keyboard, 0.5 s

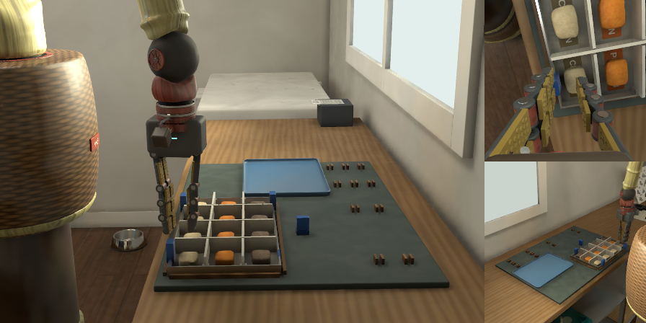R -114 394 1005, -1 100 0, 99 1 -15, 26. Camera 487, -1 28 96, 100 2 0

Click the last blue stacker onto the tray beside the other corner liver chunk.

> d56 r1 w28 e20
